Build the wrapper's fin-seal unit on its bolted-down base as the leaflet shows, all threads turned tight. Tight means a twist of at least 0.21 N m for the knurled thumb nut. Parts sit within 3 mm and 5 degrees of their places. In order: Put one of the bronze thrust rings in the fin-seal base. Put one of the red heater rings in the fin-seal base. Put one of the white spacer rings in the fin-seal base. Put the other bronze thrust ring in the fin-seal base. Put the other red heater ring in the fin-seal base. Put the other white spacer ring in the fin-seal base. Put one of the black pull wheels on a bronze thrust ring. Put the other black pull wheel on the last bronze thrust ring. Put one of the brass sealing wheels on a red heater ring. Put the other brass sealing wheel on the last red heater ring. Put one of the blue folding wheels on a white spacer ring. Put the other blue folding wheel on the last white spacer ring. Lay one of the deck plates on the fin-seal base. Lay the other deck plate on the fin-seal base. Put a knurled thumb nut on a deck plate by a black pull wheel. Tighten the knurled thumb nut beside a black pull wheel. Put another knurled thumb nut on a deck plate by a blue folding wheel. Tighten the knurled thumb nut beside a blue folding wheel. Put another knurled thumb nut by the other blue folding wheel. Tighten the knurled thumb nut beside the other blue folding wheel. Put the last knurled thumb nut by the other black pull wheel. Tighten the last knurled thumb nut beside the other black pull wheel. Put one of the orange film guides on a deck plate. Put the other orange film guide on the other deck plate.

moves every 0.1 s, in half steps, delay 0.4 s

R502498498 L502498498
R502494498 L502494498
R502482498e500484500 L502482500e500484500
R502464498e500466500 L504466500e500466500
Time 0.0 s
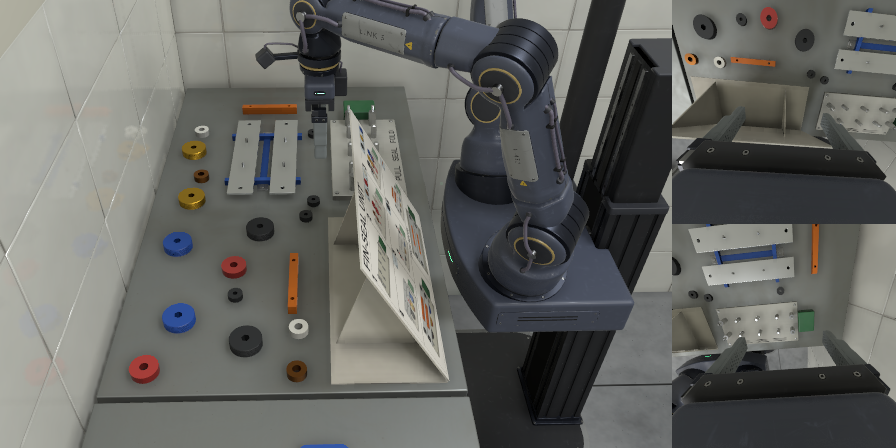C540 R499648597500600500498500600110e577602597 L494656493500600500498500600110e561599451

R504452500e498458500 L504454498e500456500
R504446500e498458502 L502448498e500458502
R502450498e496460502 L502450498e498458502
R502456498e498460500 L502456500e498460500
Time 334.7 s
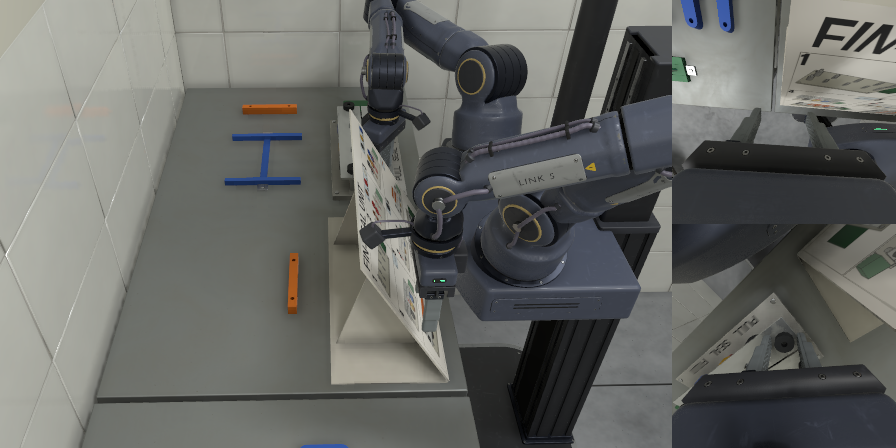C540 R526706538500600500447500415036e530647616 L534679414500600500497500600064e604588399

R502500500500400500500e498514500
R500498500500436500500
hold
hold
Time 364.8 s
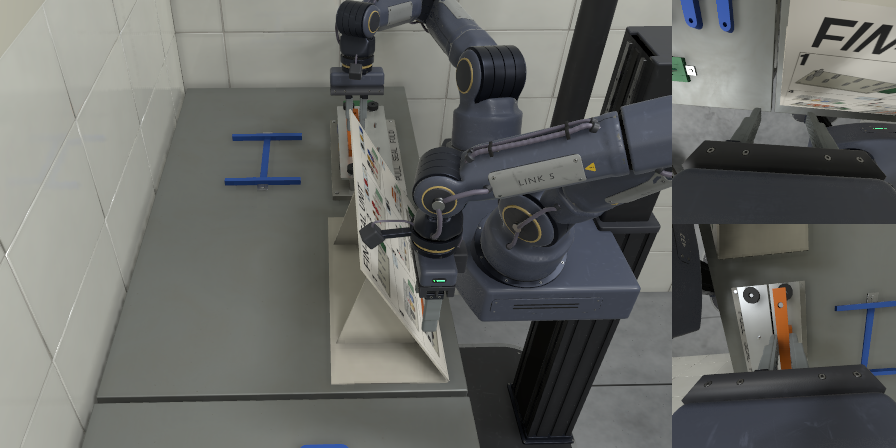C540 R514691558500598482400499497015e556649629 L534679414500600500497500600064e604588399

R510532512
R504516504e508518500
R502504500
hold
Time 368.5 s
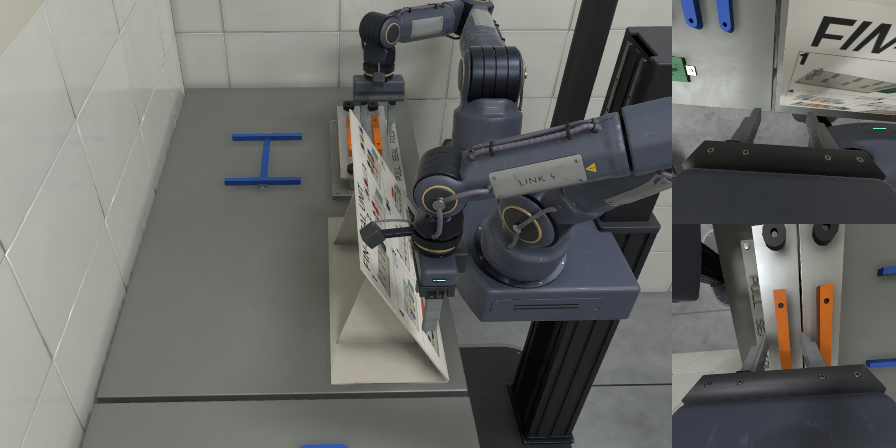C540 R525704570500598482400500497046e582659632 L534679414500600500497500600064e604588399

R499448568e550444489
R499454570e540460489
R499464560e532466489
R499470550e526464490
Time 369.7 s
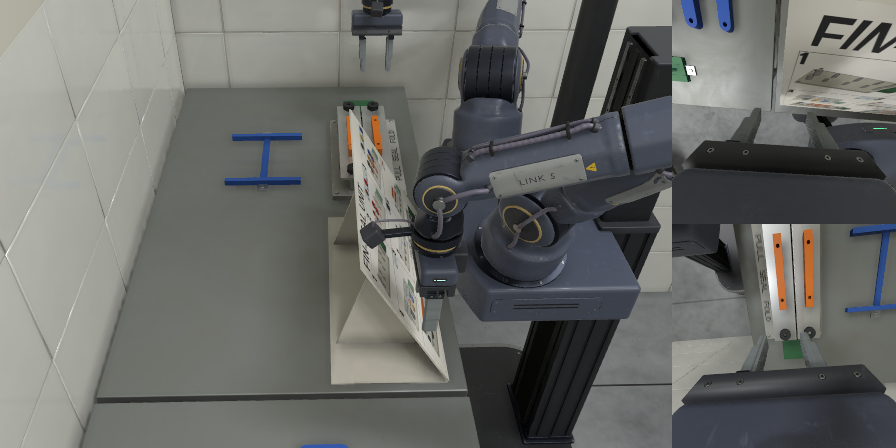C540 R524678598500598482400500497046e598636628 L534679414500600500497500600064e604588399

R502500498
hold
R502500498
hold
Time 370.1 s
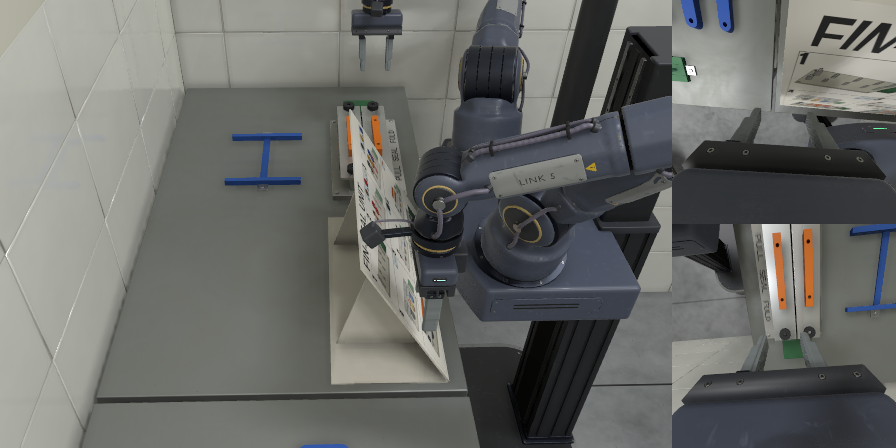C540 R524678598500598482400500497046e598636628 L534679414500600500497500600064e604588399

hold
hold
hold
hold
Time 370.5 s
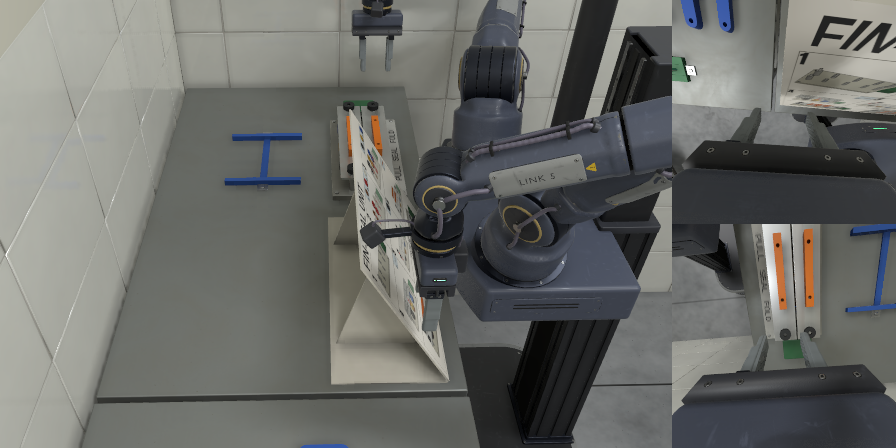C540 R524678598500598482400500497046e598636628 L534679414500600500497500600064e604588399

done
